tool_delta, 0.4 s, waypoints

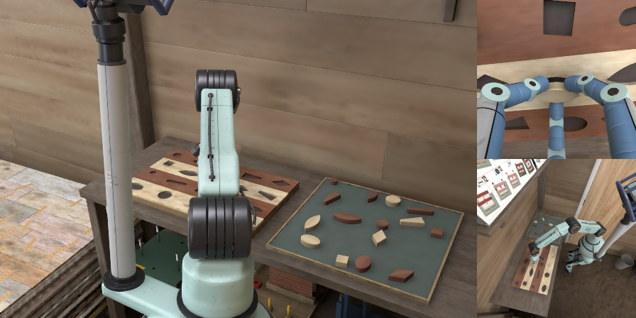R -101 848 1473, 0 100 -1, -38 1 92, 23, tips 0 -19 146, 16 9 146, -19 11 146. Base. Camera 904, -1 48 88, 100 3 0

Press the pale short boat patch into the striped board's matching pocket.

R500500513500500500485t500502500i497500499m505498498
